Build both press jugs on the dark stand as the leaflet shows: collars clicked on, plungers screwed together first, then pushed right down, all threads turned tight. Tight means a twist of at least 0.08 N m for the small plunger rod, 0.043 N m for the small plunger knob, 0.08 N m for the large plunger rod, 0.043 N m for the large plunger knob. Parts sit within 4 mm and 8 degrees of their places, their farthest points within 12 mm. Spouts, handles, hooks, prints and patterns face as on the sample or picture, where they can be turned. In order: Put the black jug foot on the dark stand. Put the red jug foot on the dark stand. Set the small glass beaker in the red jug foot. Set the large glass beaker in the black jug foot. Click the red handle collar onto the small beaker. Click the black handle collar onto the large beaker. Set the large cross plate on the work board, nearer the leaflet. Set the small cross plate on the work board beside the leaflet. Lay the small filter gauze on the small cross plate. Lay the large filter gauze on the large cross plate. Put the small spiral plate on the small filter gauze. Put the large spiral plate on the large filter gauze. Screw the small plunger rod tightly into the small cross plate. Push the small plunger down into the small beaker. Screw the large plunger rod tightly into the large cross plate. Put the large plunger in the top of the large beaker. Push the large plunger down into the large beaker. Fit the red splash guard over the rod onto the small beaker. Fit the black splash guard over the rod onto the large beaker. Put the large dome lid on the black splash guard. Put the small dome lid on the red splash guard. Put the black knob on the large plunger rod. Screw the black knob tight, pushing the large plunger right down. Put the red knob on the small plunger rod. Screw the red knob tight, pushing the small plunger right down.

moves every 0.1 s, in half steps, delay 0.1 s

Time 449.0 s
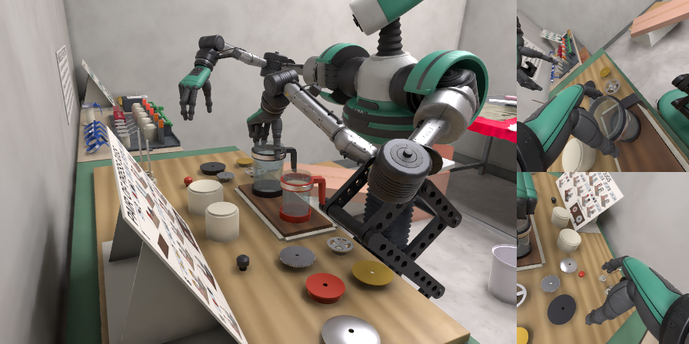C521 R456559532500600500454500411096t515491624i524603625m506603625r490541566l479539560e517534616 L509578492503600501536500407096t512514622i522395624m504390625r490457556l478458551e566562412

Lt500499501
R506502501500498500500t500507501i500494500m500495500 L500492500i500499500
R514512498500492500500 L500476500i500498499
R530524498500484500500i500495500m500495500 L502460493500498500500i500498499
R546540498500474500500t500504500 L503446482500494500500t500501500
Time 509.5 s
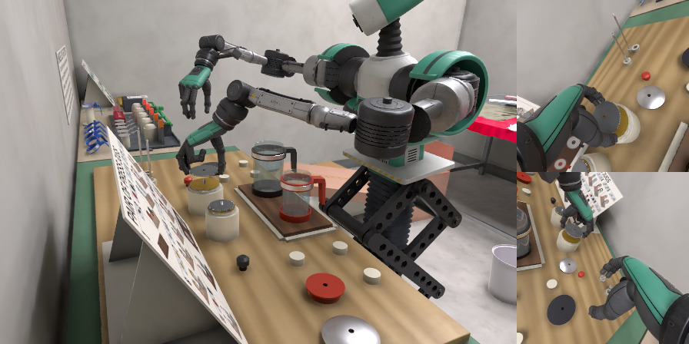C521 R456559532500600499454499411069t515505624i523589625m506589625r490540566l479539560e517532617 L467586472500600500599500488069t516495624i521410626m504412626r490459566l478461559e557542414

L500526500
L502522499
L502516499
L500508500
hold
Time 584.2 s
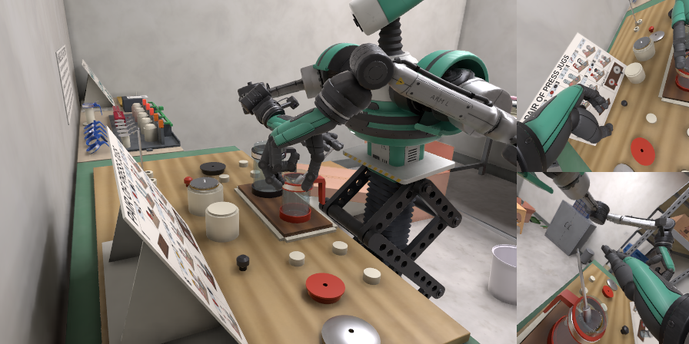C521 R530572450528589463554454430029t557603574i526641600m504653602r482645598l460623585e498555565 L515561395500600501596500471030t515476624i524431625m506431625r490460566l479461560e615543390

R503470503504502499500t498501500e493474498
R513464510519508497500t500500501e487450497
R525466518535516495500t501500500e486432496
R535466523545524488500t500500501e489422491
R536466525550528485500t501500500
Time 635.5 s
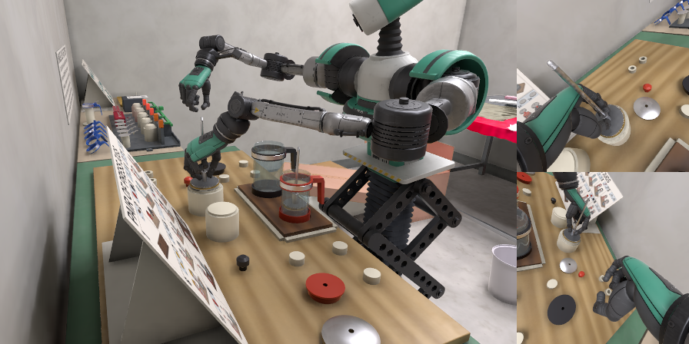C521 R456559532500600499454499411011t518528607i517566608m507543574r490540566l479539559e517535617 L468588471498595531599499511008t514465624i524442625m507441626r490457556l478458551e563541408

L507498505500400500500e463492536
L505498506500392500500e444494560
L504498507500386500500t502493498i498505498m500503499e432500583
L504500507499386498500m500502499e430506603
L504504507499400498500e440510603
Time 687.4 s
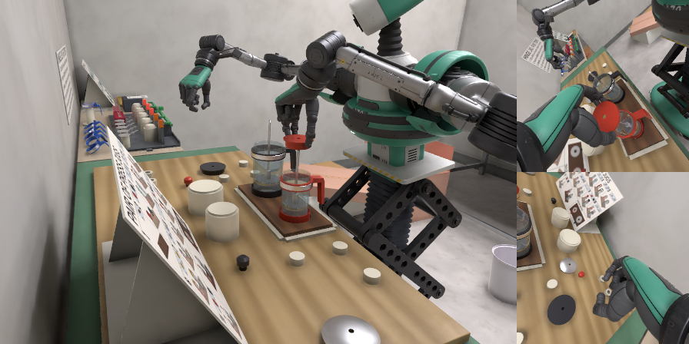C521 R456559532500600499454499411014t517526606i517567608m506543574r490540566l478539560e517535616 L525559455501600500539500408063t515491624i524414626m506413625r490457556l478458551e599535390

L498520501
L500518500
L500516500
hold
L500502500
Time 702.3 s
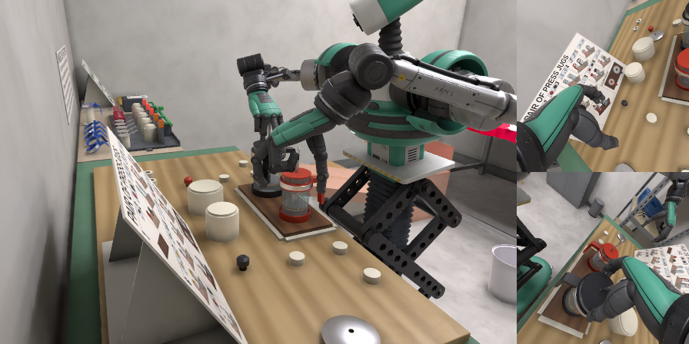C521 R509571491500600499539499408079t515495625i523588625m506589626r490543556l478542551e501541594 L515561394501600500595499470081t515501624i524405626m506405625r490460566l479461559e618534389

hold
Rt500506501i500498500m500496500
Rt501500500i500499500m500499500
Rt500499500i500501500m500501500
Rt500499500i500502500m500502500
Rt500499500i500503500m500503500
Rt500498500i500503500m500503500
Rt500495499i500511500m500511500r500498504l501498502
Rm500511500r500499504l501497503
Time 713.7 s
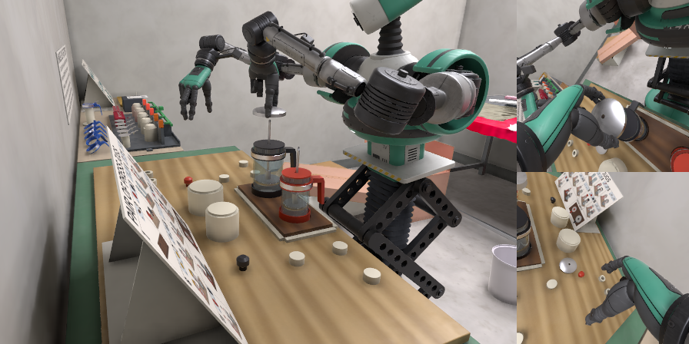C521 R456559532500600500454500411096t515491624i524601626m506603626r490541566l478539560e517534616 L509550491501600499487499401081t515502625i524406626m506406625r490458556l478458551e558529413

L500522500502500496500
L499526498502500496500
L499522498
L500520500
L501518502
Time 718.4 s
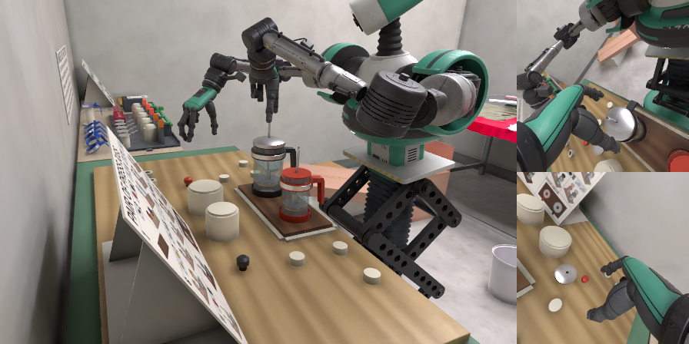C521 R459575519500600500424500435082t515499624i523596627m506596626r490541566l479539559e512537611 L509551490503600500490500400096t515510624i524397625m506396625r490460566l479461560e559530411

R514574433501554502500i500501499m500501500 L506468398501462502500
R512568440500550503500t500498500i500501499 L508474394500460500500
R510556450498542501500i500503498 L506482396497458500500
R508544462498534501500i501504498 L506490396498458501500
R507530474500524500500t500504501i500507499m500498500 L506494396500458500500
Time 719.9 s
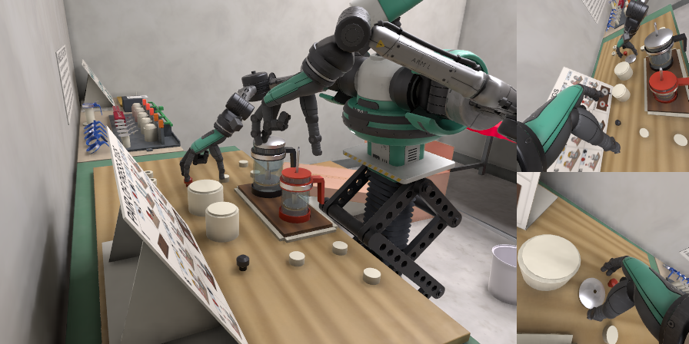C521 R463598498500600499401499487082t515498625i524596625m506595625r490540566l479539560e500549587 L514551409500600501586500449096t515510624i524397625m506396625r490460566l479461560e611532389

L502544441498472501500
L502530459498480501500
L502518477498488501500
L502508490
hold
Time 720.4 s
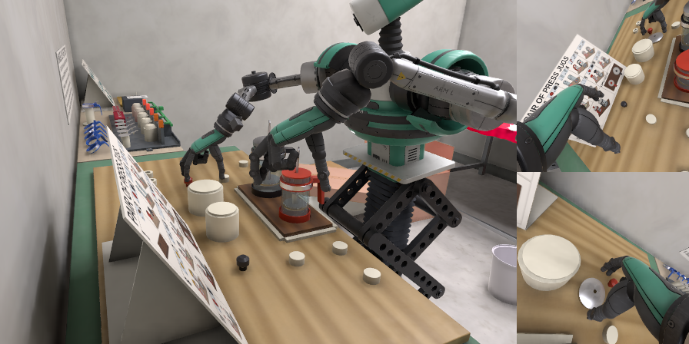C521 R463598498500600499401499487083t515498625i524596625m506595625r490540566l479539560e500549587 L515561395500600501595500470096t515510624i524397625m506396625r490460566l479461560e618534389

hold
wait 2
R498512501
R500524503
R500532503
R498532501
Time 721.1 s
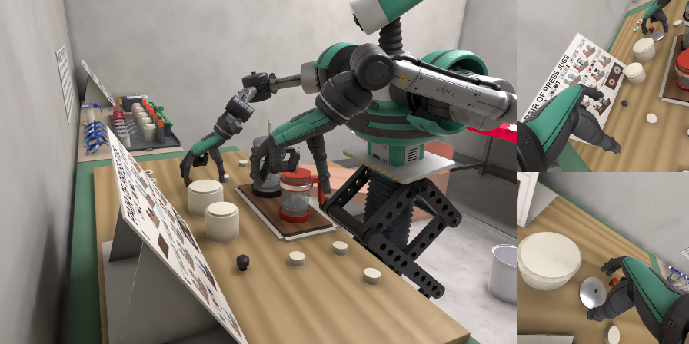C521 R462601498500600499401500487083t515498625i524596625m506595625r490540566l479539560e500550587 L515561394500600501596500470096t515510624i524397625m506396625r490460566l479461560e618534389

R500530500
R503524500e499502498
R501512502 Le500496500
hold
hold
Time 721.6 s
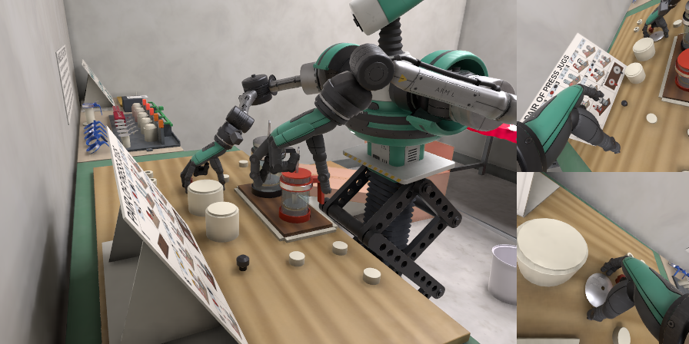C521 R462607499499600499401499487083t515498625i524596625m506595625r490540566l479539560e501551587 L515561394500600501596500470096t515510624i524397625m506396625r490460566l479461560e618534389

hold
R500502500t500501500i500497500m500497500
Rt500503500i500495500m500495500
Ri500495500m500495500
Rt500503499i500495500m500495500
Rt500503499i500495500m500495500
Rt500504500i500495500m500495500
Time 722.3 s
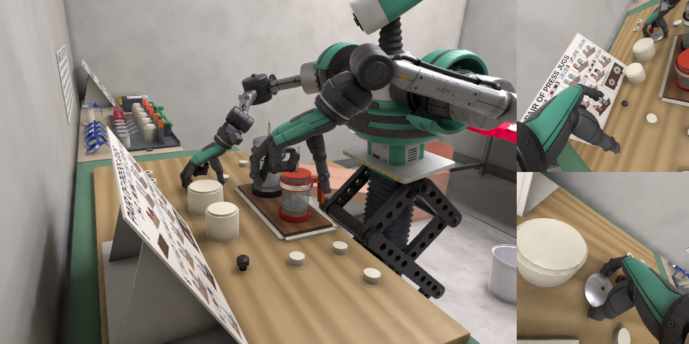C521 R462607499499600499401499487076t515501625i524591625m506594625r490540566l479539560e501551587 L515561394500600501596500470096t515510624i524397625m506396625r490460566l479461560e618533389

Rt500506500i500495500m500494500
Rt500506500i500495500
Rt500502500i499500500m500495500
Rt499500500m500495500
hold
Ri500499500m500495500
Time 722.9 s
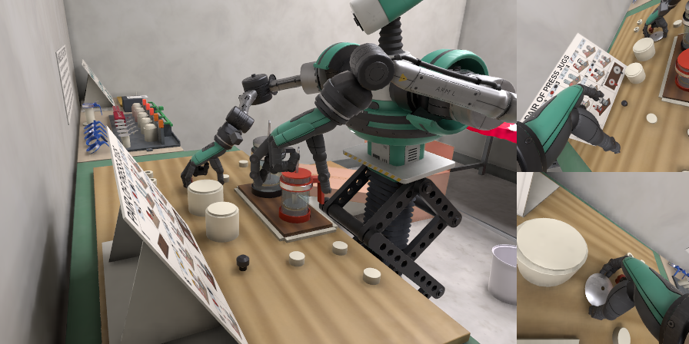C521 R462607499499600499401499487068t515505624i523587625m506589625r490540566l479539560e501551587 L515561394500600501596500470096t515510624i524397625m506396625r490460566l479461560e618533389

hold
Rm500495500
hold
Rt500503500m500499500
Rt501508500i500496500m500497500r500500499l500500499
Rt501513500i500494500m500495500r500500497l500500497
Rt501513500m500494500l501500497
Rt501513500i499492500m500492500r500500497
Rr500500497l501501498
Rl501500498
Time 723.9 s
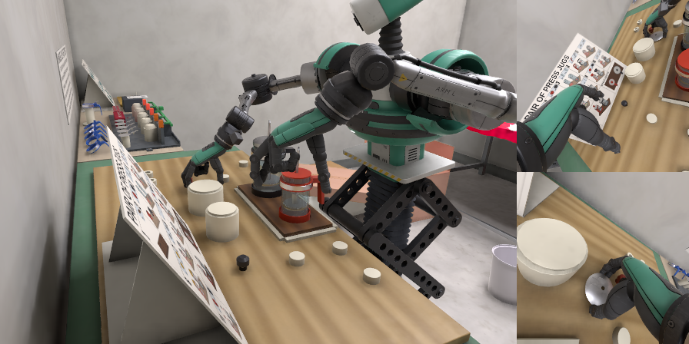C521 R462607499499600499401499487065t515507624i524586625m506588625r490540563l479539557e501551587 L515561394500600501596500470096t515510624i524397625m506396625r490460566l479461560e618533389

Rr500500497l500500498
R501498502r500500497l500500498
R500484500
R502466499t500512500r500501498l500501498
R506440495500494500500
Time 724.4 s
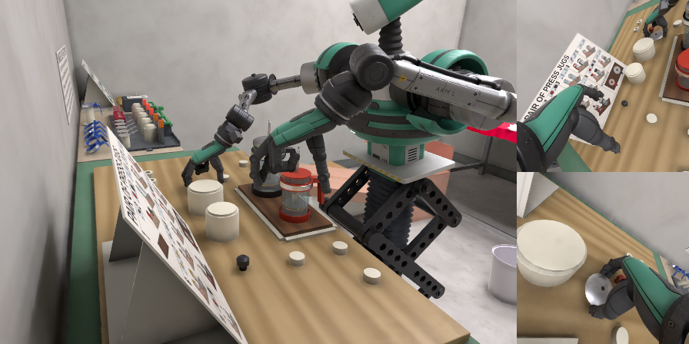C521 R462605499500600499401499487065t515506624i523586625m506587625r490540559l479540553e501551587 L515561394500600501596500470096t515510624i524397625m506396625r490460566l479461560e618533389

R511420491500488500500
R518406485500480500500t500513500i500494500m500494499r500501498l500501499
R527400480500474500500
R529398478500472500500
R529398478502472499500r499502499l500500499e492458494
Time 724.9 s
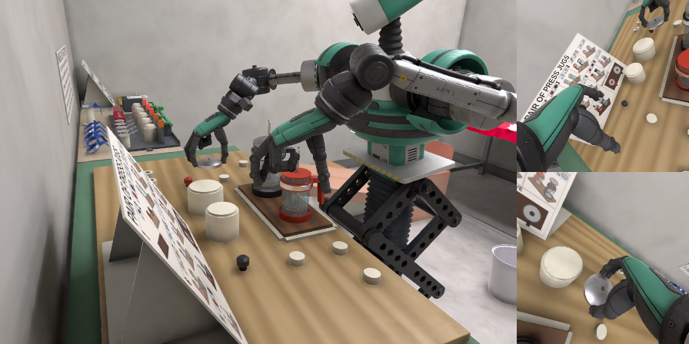C521 R467583495499600499404499471065t515506624i524586625m506587625r490541556l478542551e500544588 L515561394500600501596500470096t515510624i524397625m506396625r490460566l479461560e618533389

R530400477502472499500e492456491
R530400477500470500500e494460490
R532400476500470500500
R538406474500470500500
R554426462499470498500
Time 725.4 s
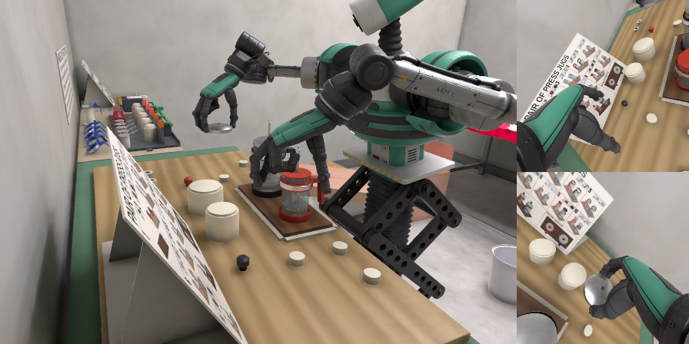C521 R476556489499600500415499447065t515506625i524586625m506587625r490543556l478541551e498534585 L515561394500600501596500470096t515510624i524397625m506396625r490460566l479461560e618534389

R570454449499468498500
R582478439500468500500
R586494438500470500500e492490447
R586500438500472500500e494490445
R588502440500472500500e495494441
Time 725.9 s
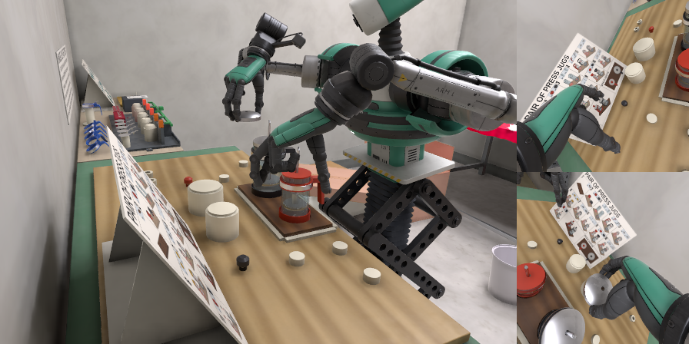C521 R496548475499600500434499425065t515506625i524586625m506587625r490543556l478541551e496529574 L515561394500600501596500470096t515510624i524397625m506396625r490460566l479461560e618534389

R588510440499472498500e498498439
R585518439499472498500
R579524445499474498500
R570528452500476500500
R551524465500482500500
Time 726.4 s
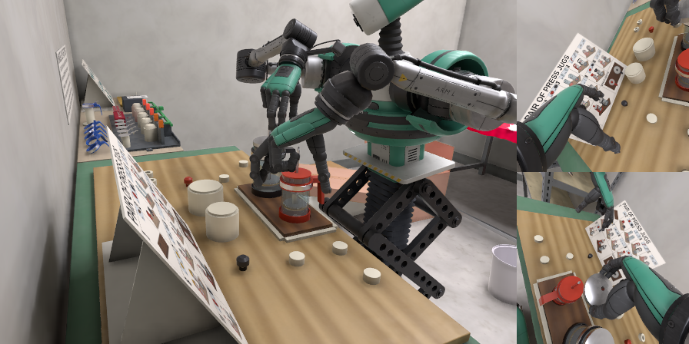C521 R518552459500600500455500411065t515506625i524586625m506587625r490543556l478541551e495529557 L515561394500600501596500470096t515510624i524397625m506396625r490460566l479461560e618534389

R535516476499488498500
R517508489
hold
hold
hold
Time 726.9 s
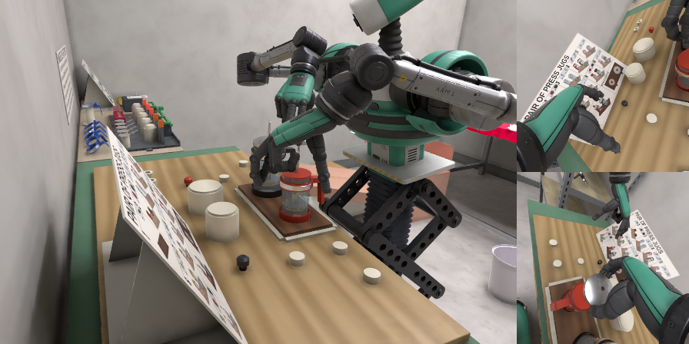C521 R524555455500600500462500408065t515506625i524586625m506587625r490543556l478541551e496531551 L515561394500600501596500470096t515510624i524397625m506396625r490460566l479461560e618534389

hold
R502510499498500501500
R502520499497500503500
R500524500
R500522500
R500520500
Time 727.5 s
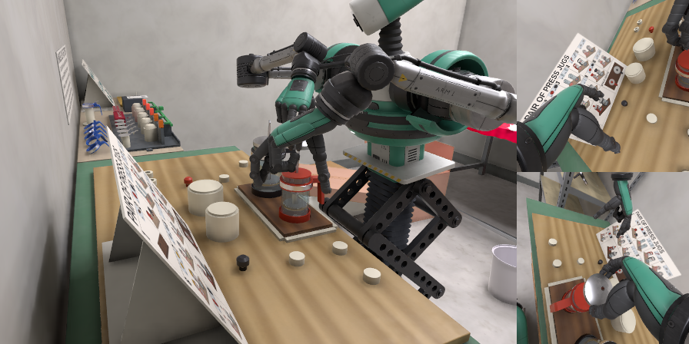C521 R524559454499600498462498408065t515506625i524586625m506587625r490543556l478541551e496533551 L515561394500600501596500470096t515510624i524397625m506396625r490460566l479461560e618534389

R501520502
R501516502
R501514502t501513499
R500508500
hold
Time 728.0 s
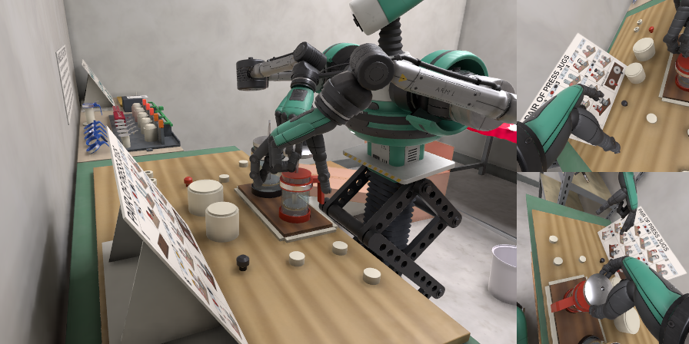C521 R524564454499600498462498408065t515506624i524586625m506587625r490543556l478541551e496535552 L515561394500600501596500470096t515510624i524397625m506396625r490460566l479461560e618534389

R500500500
hold
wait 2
R500510500
R498522501e500504503
R498528501e499506506
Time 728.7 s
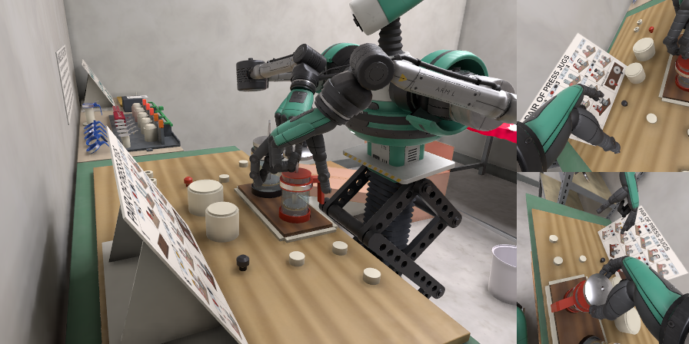C521 R524565454499600498462498408065t515506624i524586625m506587625r490543556l478541551e496536552 L515561394500600501596500470096t515510624i524397625m506396625r490460566l479461560e618534389

R497528500
R500526500
R501522502
R501518502
R500516500
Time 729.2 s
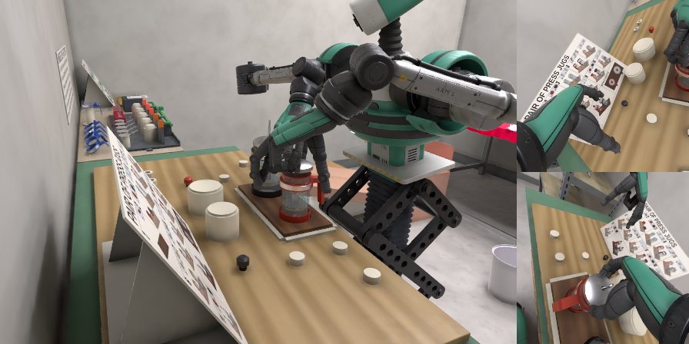C521 R524573454499600498462498408065t515506624i524586625m506587625r490543556l478541551e496539553 L515561394500600501596500470096t515510624i524397625m506396625r490460566l479461560e618534389

hold
R500502500
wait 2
Rt501507500i500497500m500497500
Rt499500500i500499500m500499500
Rt500499500i500501500m500501500
Rt500499500i500502500m500502500
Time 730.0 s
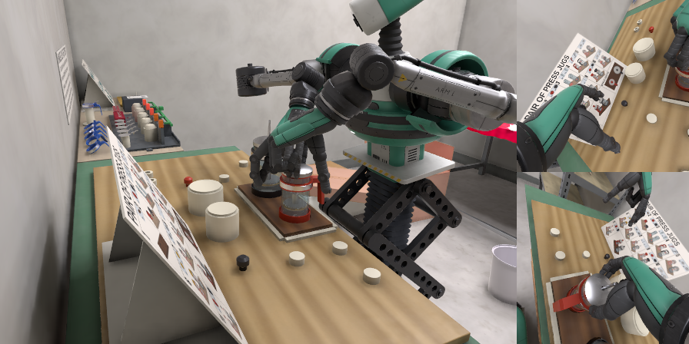C521 R524575454499600498462498408066t515505624i524586625m506587625r490543556l478541551e496540554 L515561394500600501596500470096t515510624i524397625m506396625r490460566l479461560e618534389

Rt500499500i500503500m500503500
Rt500498500i500503500m500503500
Rt500493500i500508500m500507500r500499504l500499503
Rt500494500
Rr500498507l501498506
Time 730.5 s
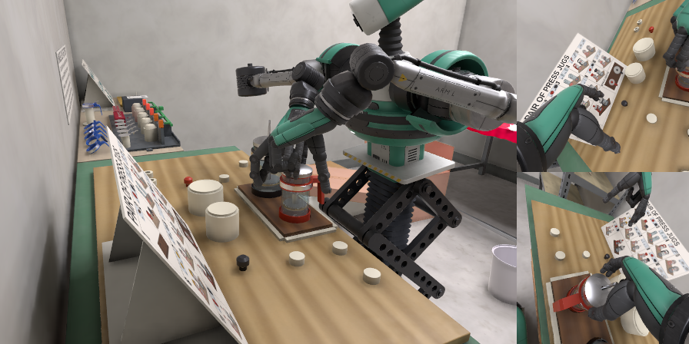C521 R524575454499600498462498408079t515500624i524593626m506593625r490542558l478541552e496540554 L515561394500600501596500470096t515510624i524397625m506396625r490460566l479461560e618534389

Rl501500504
Rr500501503
Rr500500502l500500502
Rr500500502
hold
Rl501500501
R500490500r500499501 L495506504500498500500t500493500i500505500m500506500
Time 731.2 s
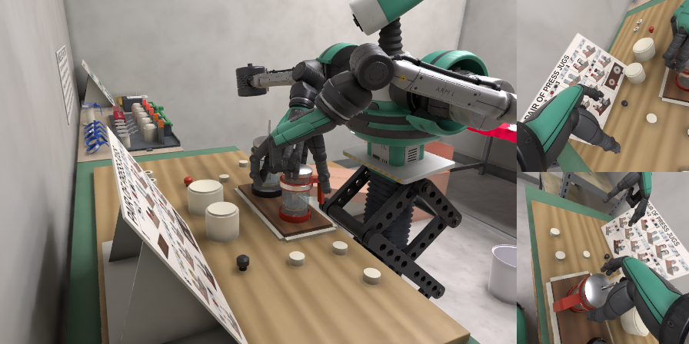C521 R524575454499600498462498408083t515497624i524596625m506596625r490541565l478540558e496540554 L515561394500600501596500470096t515510624i524397625m506396625r490460566l479461560e618534389

R500474500 L486522509t500487500i500510500m500512500
R500454500l500499501 L473544515499494498500t500487500i500511500m500513500
R498440501 L460568521500490500500t500488500i500511500m500512500e473508499
R495430504 L451584525500488500500t500487500i500512500m500512500e473512499
R492426509 L448590528498486501500t500487500i500511500m500512500
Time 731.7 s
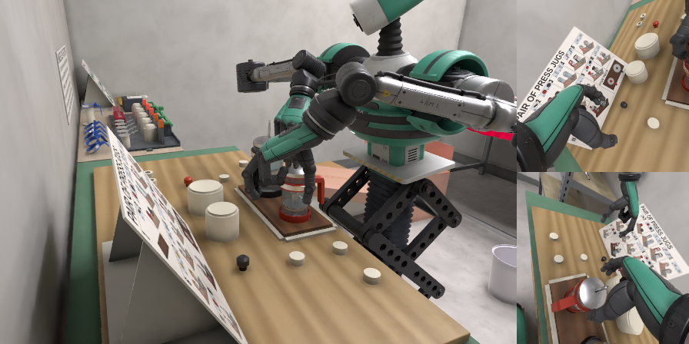C521 R524566454499600498462498408083t515497624i524596625m506596625r490540566l478539560e496536553 L509570397501600501597499475070t515495624i524409626m506410625r490460566l479461560e615535389

R479430525 L446592529498486501500t500489500i500511500m500512500
R456434550500502500500 L448588528500488500500t500496500i500502500m500502500
R440444568e496482573 L455576524500490500500t501483497i499508499m500507498r500499498l500499498
R435448575502502499500e500484578 L467556520500492500500t500499500i500504500m500502500r500500501l501500500
R435456578502502499500 L481532511t501492499i500507499m500507499r500500499l500500499
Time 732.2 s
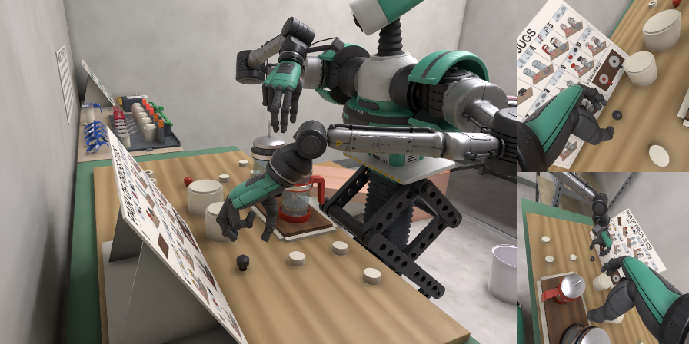C521 R515548464499600498461498408083t515497624i524596625m506596625r490540566l478539560e495529562 L496594404501600501599499485041t515479624i524422625m506423625r490460565l479461559e603541390

R433466579503502500500 L494514505500498503500t499507501i501500500m500499501r500500501l500500501
R432480581503502500500 Li500499500m500499501
R427490582500504500500
R426498583
R427500584502502499500 L500498500
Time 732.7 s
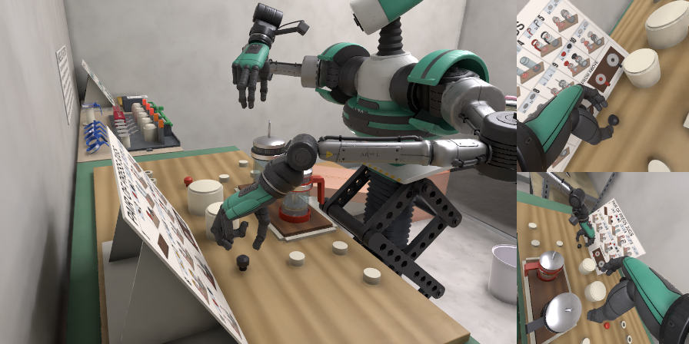C521 R497541485499600499459498409083t515497624i524596625m506596625r490540566l478539560e498531584 L494598406500600501599500487039t515480624i524426625m506426625r490460566l478461559e601542390

R429500583503502500500e527508566
R430502582e530504564
R430508582500502500500e533506561
R430518582500504500500
R433534579
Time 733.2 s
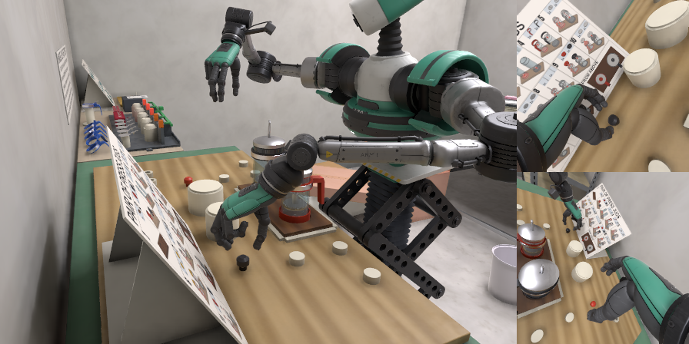C521 R478541507499600499457499410083t515497624i524596625m506596625r490540566l478539560e505533602 L494598406500600501599500487040t515481624i524426625m506426625r490460566l478461559e601543390

R437548574503504500500 L500500500
R441556570
R445558565500502500500
R456550553500502500500
R468536540
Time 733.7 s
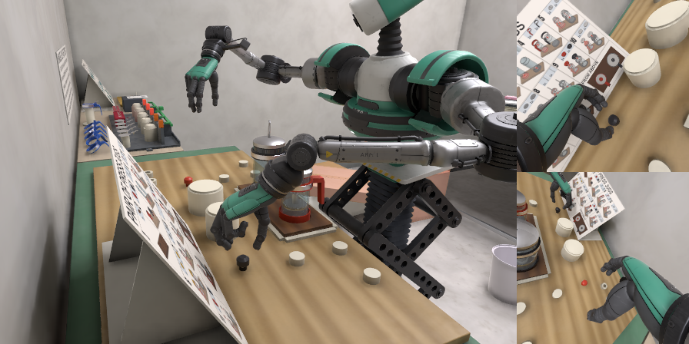C521 R461554527500600499455499411083t515497624i524596625m506596625r490540566l478539560e514537613 L494598406500600501599500487040t515481624i524426625m506426625r490460566l478461559e601543390

R481520524
R494508508
hold
R502500499500502500500
R500498500
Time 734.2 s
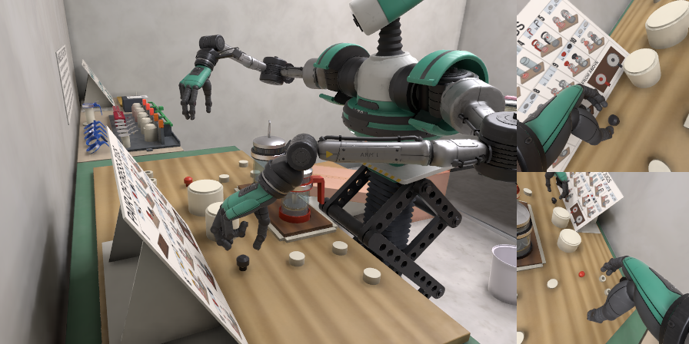C521 R456559532500600500454500411083t515497624i524596625m506596625r490540566l478539560e516538616 L494598406500600501599500487040t515481624i524426625m506426625r490460566l478461559e601543390

hold
hold
L500512500
L500524500
L502532499
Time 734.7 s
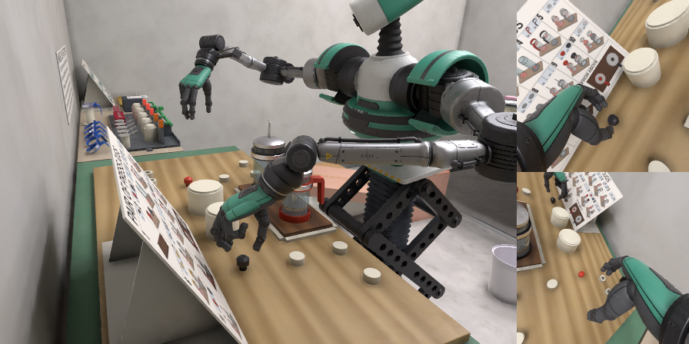C521 R456559532500600500454500411083t515497624i524596625m506596625r490540566l478539560e516538616 L494599406500600501599500487040t515481624i524426625m506426625r490460566l478461559e601543390

L500532500
L500530500
L500524500
L500514500
hold
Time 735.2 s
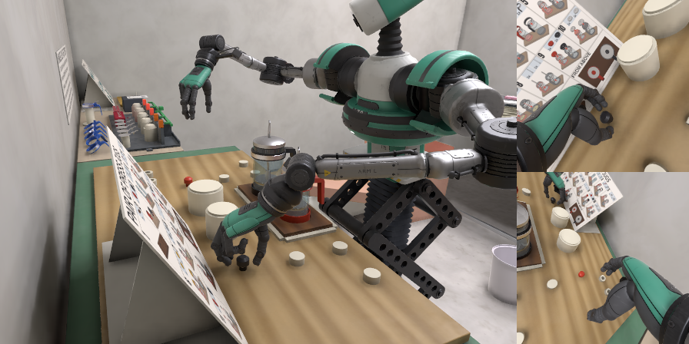C521 R456559532500600500454500411083t515497624i524596625m506596625r490540566l478539560e516538616 L494607406500600501599500487040t515481624i524426625m506426625r490460566l478461559e600545391

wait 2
Lt500495500i500504500m500505500
hold
Li500504500m500505500
Lt500496500i500504500m500506500
Li500504500m500505500
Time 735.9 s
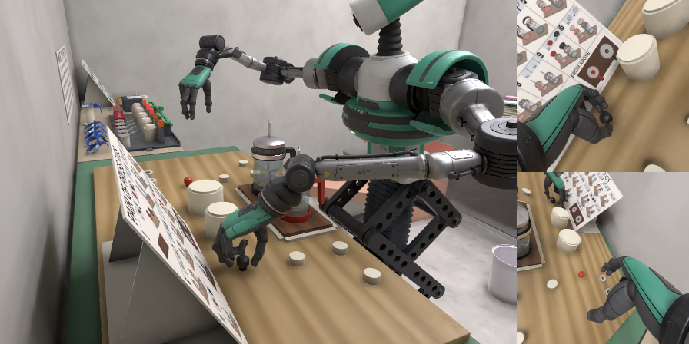C521 R456559532500600500454500411083t515497624i524596625m506596625r490540566l478539560e516538616 L494607406500600501599500487031t515476624i524430625m506430625r490460566l478461559e600546391

Lt500497500i500504500m500506500
Lt500497500i500504500m500506500
Lt500497500i500504500m500506500
Lt500501500i500505500m500500499
Li500505500
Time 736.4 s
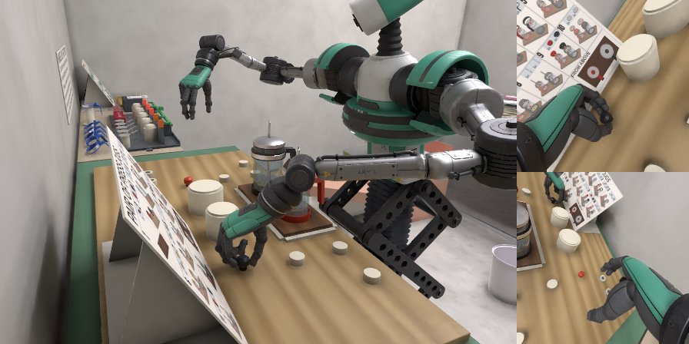C521 R456559532500600500454500411083t515497624i524596625m506596625r490540566l478539560e516538616 L494607406500600501599500487022t515474624i524436625m506438626r490460566l478461559e600546391

Li500505500
Lt500495499i500501499m500503499
Lt501489498i499501499m500505499r500500498l500500498
Lt501487497i499503498m500506498r500500497l501500497
Lt501489498
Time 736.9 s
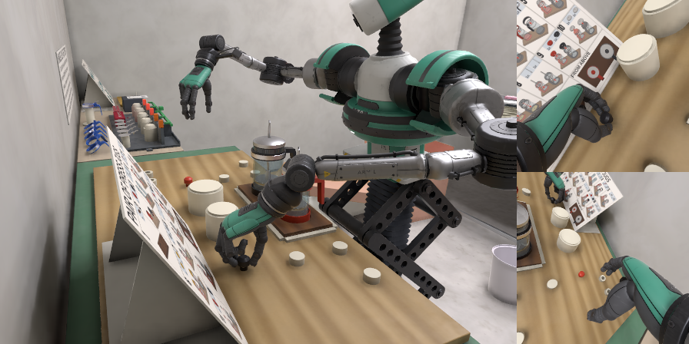C521 R456559532500600500454500411083t515497624i524596625m506596625r490540566l478539560e516538616 L494607406500600501599500487020t515474624i524438625m506438625r490460565l478461559e600546391

Lt501491498r500500497l501499497
Lr500500497
Ll500500498
Lr500500497l500500498
R500494500 L500494500
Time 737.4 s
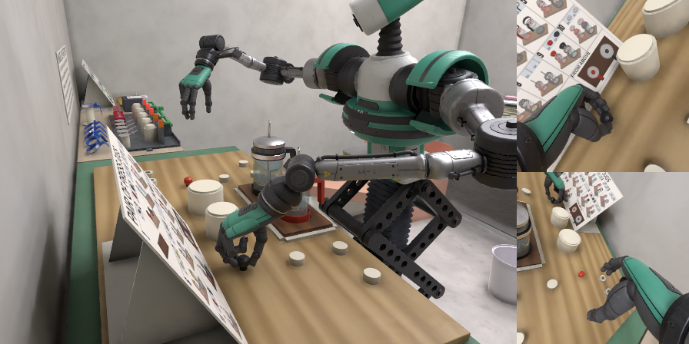C521 R456559532500600500454500411083t515497624i524596625m506596625r490540566l478539560e516538616 L494607406500600501599500487019t515473624i524438625m507439625r490460561l479460555e600546391

R503480500498500501500e502492499 L500480500r500499497l500499498e504498505
R503464500e503486495 L502462499e506494510
R503450500e501476489 L503448500e506486513
R503444500e498476486 L503444500r500499498l500499498e504484515
R501450502e498476486 L501450502e502482514
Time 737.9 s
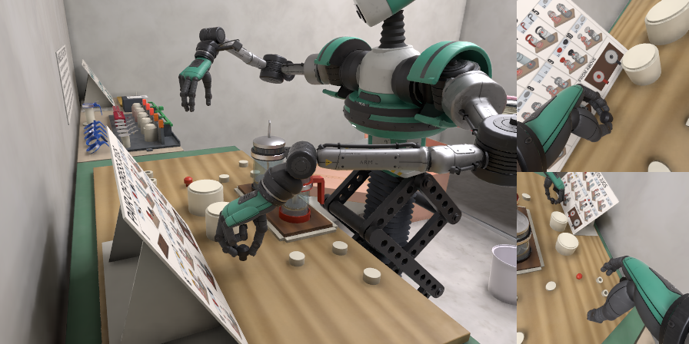C521 R457552532499600499454499411083t515497624i524596625m506596625r490540566l478539560e516535614 L494600406500600501599500487019t515473624i524438625m507439625r490459557l478459552e601544393

R498458501e501474489 L500456500e502478514
R499460498e501472489 L499460498r500498499e500478513
R499460498e501474489 L500462500e500480513
R500464500e500478487 L500466500e499484514
R500474500e504482489 L500474500e498488517
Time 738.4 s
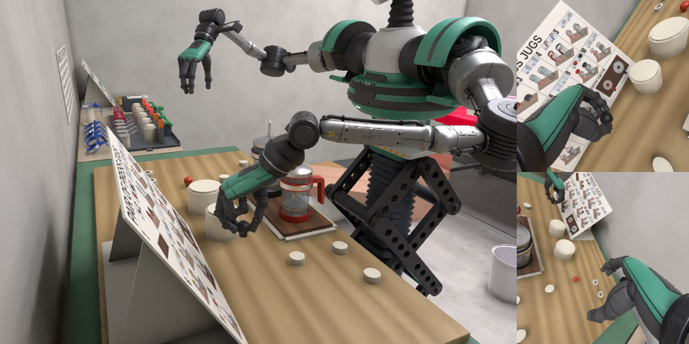C521 R456539532499600499454499411083t515497624i524596625m506596625r490540566l478539560e516528611 L494587406500600501599500487019t515473624i524438625m507439625r490457555l478458551e601539396

Re502492490 Le498500517
L503500500499500498500
hold
R499498498
L497496500
